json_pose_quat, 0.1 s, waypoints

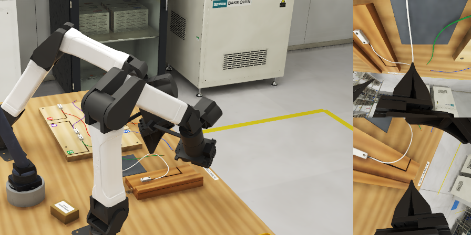R 398 -174 80, 46 30 -84, 74 40 55, 0. L 375 -44 53, 32 -21 -93, 46 89 -4, 0. Camera -512 -1275 914, 56 70 -44, 80 -60 5
{"right": {"position": [0.398, -0.174, 0.080], "rotation": [0.126, 0.486, 0.826, 0.257], "gripper": 0.000}, "left": {"position": [0.375, -0.044, 0.053], "rotation": [0.181, 0.228, 0.954, -0.065], "gripper": 0.000}}

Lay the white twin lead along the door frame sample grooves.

{"right": {"position": [0.397, -0.172, 0.078]}, "left": {"position": [0.415, -0.055, 0.070], "rotation": [0.176, 0.297, 0.929, -0.135]}}
